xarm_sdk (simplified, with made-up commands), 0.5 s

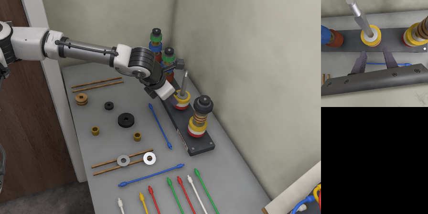R 803 -50 909, 50 -17 -85, -33 -94 0, 43. Base. Camera 250 -369 1555, 57 36 -74, 61 -79 8
arm.set_servo_cartesian([802.9, -50.0, 908.7, -179.7, -31.6, -19.5])
arm.set_gripper_position(331)
base.move(0.0, 0.0, 0.0)

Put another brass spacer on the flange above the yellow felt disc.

arm.set_servo_cartesian([702.8, -33.5, 890.0, -179.9, -27.1, -20.5])
arm.set_gripper_position(330)
base.move(0.1, 0.0, 0.0)
